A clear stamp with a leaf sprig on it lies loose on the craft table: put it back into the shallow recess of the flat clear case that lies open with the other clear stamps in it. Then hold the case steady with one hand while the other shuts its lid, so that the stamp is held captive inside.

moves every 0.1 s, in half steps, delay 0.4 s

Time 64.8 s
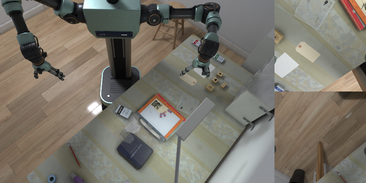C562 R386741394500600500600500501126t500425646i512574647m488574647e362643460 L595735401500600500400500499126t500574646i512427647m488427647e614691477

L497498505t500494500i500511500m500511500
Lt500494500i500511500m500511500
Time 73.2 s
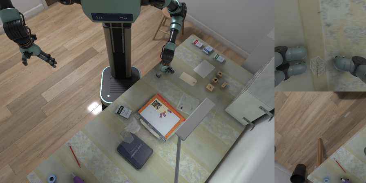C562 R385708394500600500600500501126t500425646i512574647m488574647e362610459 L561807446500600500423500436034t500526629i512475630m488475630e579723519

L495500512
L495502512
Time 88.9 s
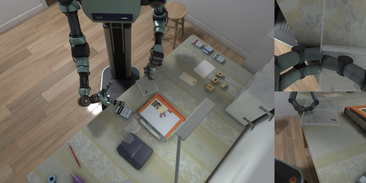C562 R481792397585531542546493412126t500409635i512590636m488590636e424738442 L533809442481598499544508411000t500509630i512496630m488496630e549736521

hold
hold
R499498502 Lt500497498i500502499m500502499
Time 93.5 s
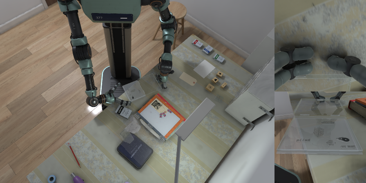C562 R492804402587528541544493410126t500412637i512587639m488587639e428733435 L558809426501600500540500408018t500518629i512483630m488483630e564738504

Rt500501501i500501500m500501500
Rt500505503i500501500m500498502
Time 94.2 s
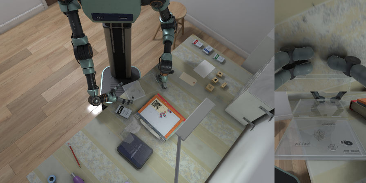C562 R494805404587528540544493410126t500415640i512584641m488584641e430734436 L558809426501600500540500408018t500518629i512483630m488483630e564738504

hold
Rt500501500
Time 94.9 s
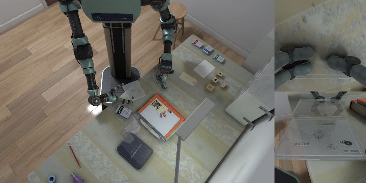C562 R494805404587528540544493410126t500424645i512588639m488575645e430734436 L558809426500600500540500408018t500518629i512483630m488483630e564738504

L498498501
L496498499501496502500
L493498498499492502500
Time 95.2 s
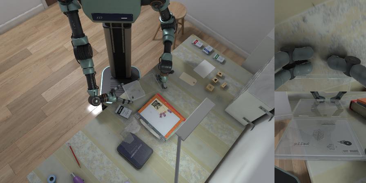C562 R494805404587528540544493410126t500422644i512589639m488574645e430734436 L558809426501600500540500408018t500518629i512483630m488483630e564738504

L494492500
Ri500502498 L496484501
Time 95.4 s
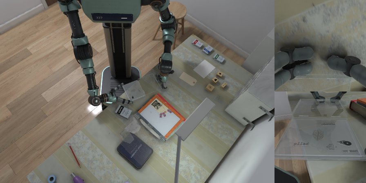C562 R494805404587528540544493410126t500421644i512592638m488574645e430734436 L558809426501600500540500408018t500518629i512483630m488483630e564738504

Rm500497501 L498476501
L496470499
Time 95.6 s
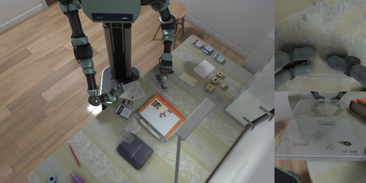C562 R494805404587528540544493410126t500421644i512592638m488573645e430734436 L557809426500600500541500409018t500518629i512483630m488483630e564738504

Ri500500499 L493462498499500504500
Ri500499500 L489454497497500511500
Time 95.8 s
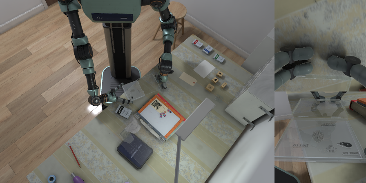C562 R494805404587528540544493410126t500420644i512592638m488573645e430734437 L557808426499600499543500410018t500518629i512483630m488483630e564738504

L481446493499500517500
L472442489502500520500
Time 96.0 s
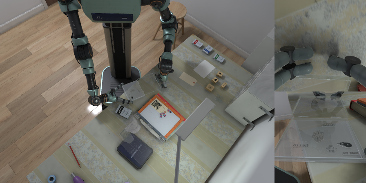C562 R494805404587528540544493410126t500421644i512593637m488573645e430734437 L557806425499600499543500410018t500518629i512483630m488483630e565738504

L462442482500502523500
L449444475499502527500
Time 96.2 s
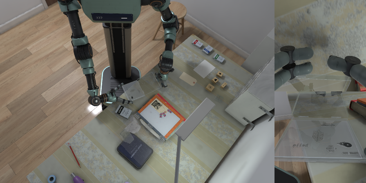C562 R494805404587528540544493410126t500420644i512593636m488573645e430734436 L556801425497600499543500410018t500518629i512483630m488483630e567737504

L438456470499502534500
L428466466496504537500
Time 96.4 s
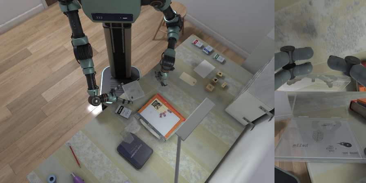C562 R494805404587528540544493410126t500420644i512592637m488573645e430734436 L553796424490600498543503410018t500518629i512483630m488483630e573734504

L421476462491502534500
L416484459488500530500
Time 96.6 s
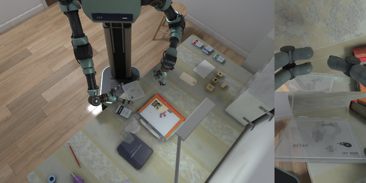C562 R494805404587528540544493410126t500420644i512592637m488573646e430734436 L549790422482598498541506409018t500518629i512483630m488483630e577733501

L416500461489500526500
L421512462489500522500
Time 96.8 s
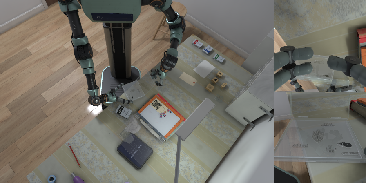C562 R494805404587528540544493410126t500420644i512592637m488573646e430734436 L541785418469595498540511409018t500518629i512483630m488483630e577733497

L425526463490500517500
L433538467493500512500
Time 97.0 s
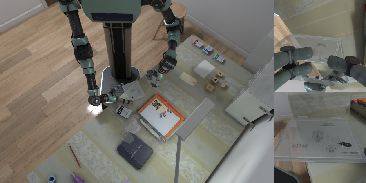C562 R495805404587529540544493410126t500420644i512592637m488573646e430734437 L532783413457590495537512408018t500518629i512483630m488483630e573736495

L446546476493498506500
L458548483494496500500
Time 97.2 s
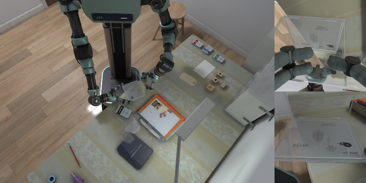C562 R494805404587528540544493410126t500420644i512592637m488573646e430734437 L523783409449586491536512408018t500518629i512483630m488483630e564741493

L472542489495496497500
L481536493
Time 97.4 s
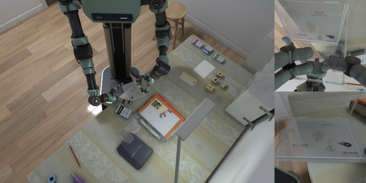C562 R494805404587528540544493410126t500420644i512592637m488573646e430734437 L515787405444582489535511407018t500518629i512483630m488483630e554744491

L488528495498498499500
L493520498498498499500
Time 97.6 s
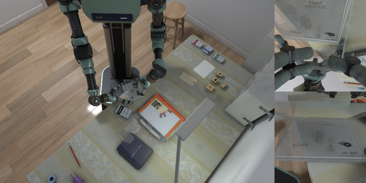C562 R494805404587528540544493410126t500420644i512592637m488573646e430734437 L510792402443581487536510407018t500518629i512483630m488483630e546746489

L496510501
hold
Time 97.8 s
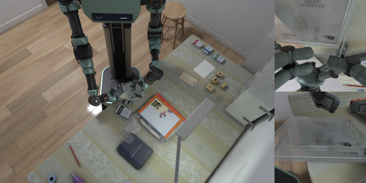C562 R494805404587528540544493410126t500420644i512592637m488573646e430734437 L507797401444581485537508408018t500518629i512483630m488483630e540747489

hold
L501498502
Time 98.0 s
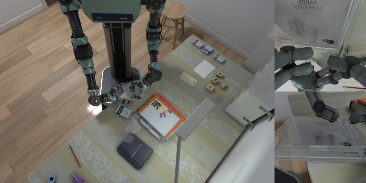C562 R494805404587528540544493410126t500420644i512592637m488573646e430734437 L506800400444581484538508408018t500518629i512483630m488483630e538747489

Ri500503497
Ri500495502 L501504502498498501500
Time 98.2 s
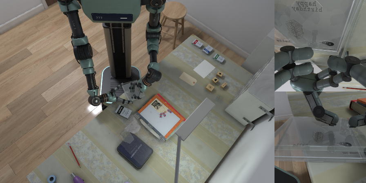C562 R494805404587528540544493410126t500420644i512592637m488573646e430734437 L506801400444581484538507408018t500518629i512483630m488483630e537747489

Ri500494503 L498512501498498499500
Ri500492505 L498514501
Ri500493505 L498512499
Rt500502500i500494504 L498516499498498499500i500499502
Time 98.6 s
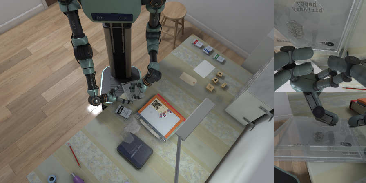C562 R494805404587528540544493410126t500420644i512593636m488573646e430734437 L506801400444581483538507408018t500518629i512483630m488483630e537747489

Ri500493504 L498518499
Rt500505502i500497501m500493503 L498516501i500499505
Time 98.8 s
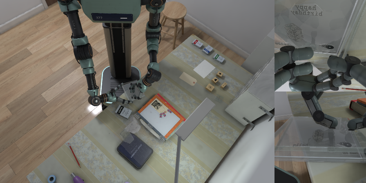C562 R494805404587529540544493410126t500420644i512588638m488573646e430734437 L506802400445582482539506408018t500518629i512484629m488483630e537747490

Rt500507503i500497501m500490504
R502496499499502498500t500507503i500500499m500490504 Li500498506
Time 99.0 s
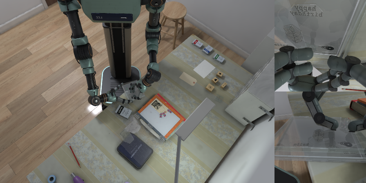C562 R494805404587529540544493410126t500420644i512585641m488574645e430734436 L505803400445582482539506408018t500518629i512483628m488483630e537747489

Rt500505502i500501499m500493502
Ri500502499 L499502502
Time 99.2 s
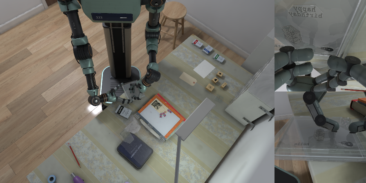C562 R494805404587529540544493410126t500420643i512581643m488576644e429733436 L505804400445582481540506408017t500518629i512484627m488483630e536747490

Rt500504502i500502499m500495502 L500498500500500500500
Li500497503
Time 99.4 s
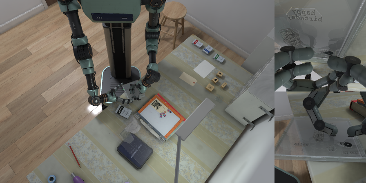C562 R494805404587528540544493410126t500420643i512580643m488574645e430733436 L505805399446582481540506408017t500518629i512484629m488483630e536747489

L498500501i500496503
hold
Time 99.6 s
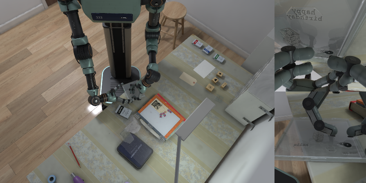C562 R494805404587528540543493410126t500420643i512580642m488574645e429734437 L505805399446582481540505408017t500518629i512484630m488483630e536747489

L501498502
hold
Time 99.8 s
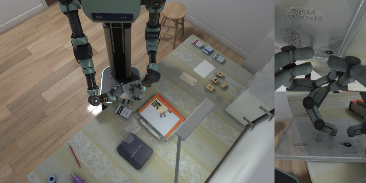C562 R494805404587528540543493410126t500420643i512581642m488575645e429734436 L505805399446582481540506408017t500518629i512484631m488483630e536747489

Li500497501
L499500502
L501498502
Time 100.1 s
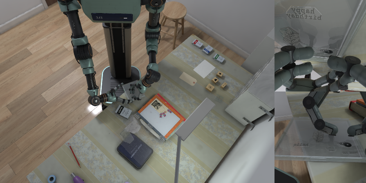C562 R494805404587528540543493410126t500420643i512582642m488575645e429734437 L505805399446582481540505408017t500518629i512484631m488483630e536747489

Li500498500
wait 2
Li500500499
Rt500503501m500497501 Lt500508500i500494499m500492500
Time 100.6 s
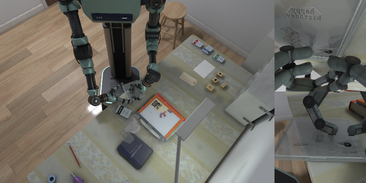C562 R494805404587528540543493410126t500420643i512582642m488575645e429734437 L506804399446582481540506408018t500518629i512482632m488483630e536747489

Rt500501500m500499500 Lt500516502i500486500m500484501
Rt500498499i500502499m500501500
Rt500497499i500503498m500503500 Lm500490501
Rt500496498i500505497m500504499
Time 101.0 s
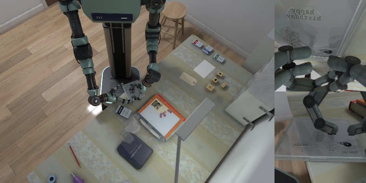C562 R494805404587528540543493410126t500420643i512582642m488575645e429734437 L506805399446582481540505408019t500518629i512481632m488483630e537747489

Rt500493495i500508494m500509495
Rt500488490i500516490m500516489
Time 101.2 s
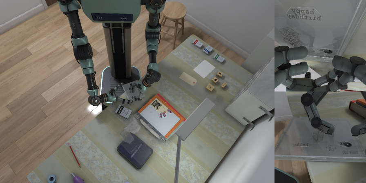C562 R494805404587528540543493410126t500419642i512582642m488575645e429734437 L506805399446582481540505408037t500527630i512473631m488474631e537747489

Rt500490492i500512493
Rt500494495i500505497m500510493
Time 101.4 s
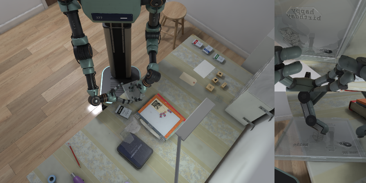C562 R494805404587528540543493410126t500417641i512583641m488577645e429734437 L506805399446582481540505408048t500533631i512468632m488468631e537747489

Ri500497501m500504497
Rm500501499 L499494502
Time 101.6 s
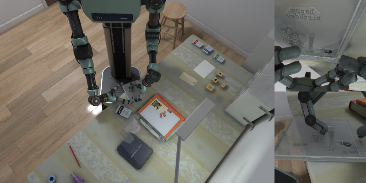C562 R494805404587528540543493410126t500414639i512588638m488581643e429734437 L506805399446582481540505408049t500534631i512467632m488467632e537747489

L497482503
R496490501 L502466506
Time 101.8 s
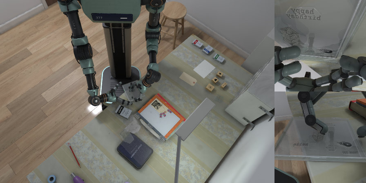C562 R494805404587528540543493410126t500406633i512597632m488591636e429734437 L506804399446582481540505408050t500534631i512467632m488467632e537747489

R491478498 L516446512
R479468493 L532436518
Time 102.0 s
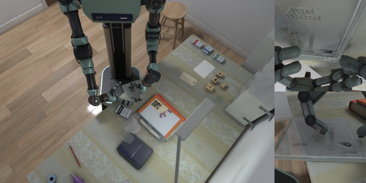C562 R494805404588528540543493410126t500406633i512594634m488593634e429734437 L506804399446582481540505408050t500534631i512467632m488467632e537747489

R463460485 L539436522
R455460481 L539442520
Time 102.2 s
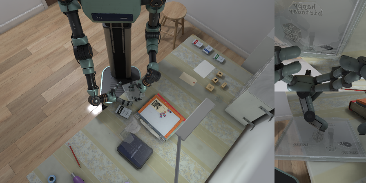C562 R494805404588528540543493410126t500406632i512593634m488593634e429734437 L505802399446582481540505408050t500534631i512467632m488467632e536747490

R457462481 L533450516
R465472485 L524464512
